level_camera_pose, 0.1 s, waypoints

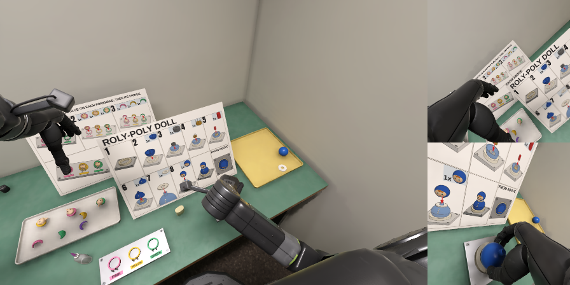R 35 616 309, 0 100 0, 31 0 95, 45, tips 15 16 124, 24 75 125, 7 75 126, -10 43 56, -22 42 51. L -327 332 285, 0 100 0, 32 0 -95, 96, tips 15 12 123, 21 -106 124, 4 -106 125, -13 -107 122, -28 -104 102. Base. Camera 674, 0 74 68, 100 0 0
R509654327500600500531500595045t500500500i500500500m500500500r500500500l500500500 L418583321500600500532500405096t500500500i500500500m500500500r500500500l500500500 B500500500

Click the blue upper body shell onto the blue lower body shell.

R509654327500600500530500595029t502525495i499488498m500488497l501499501
